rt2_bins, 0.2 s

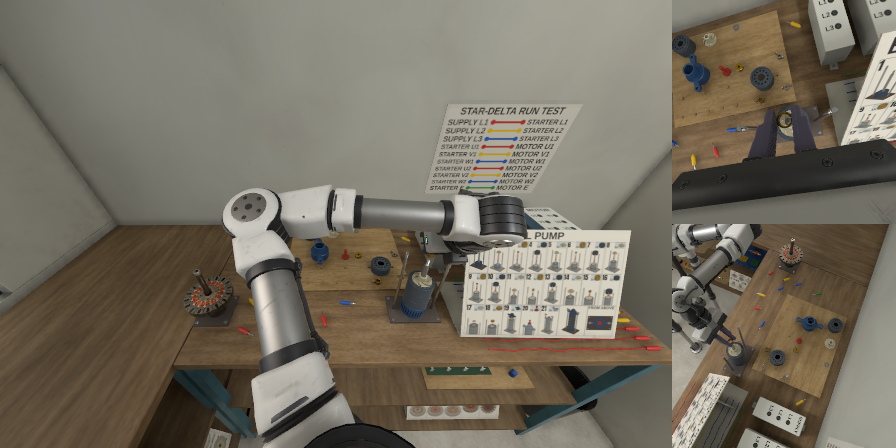R 698 -111 250, 56 15 -81, 25 -97 -1, 19. Base. Camera 255 21 624, 78 19 -59, 24 -97 0

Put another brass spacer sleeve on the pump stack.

0 128 128 117 128 129 128 236 128 128 128
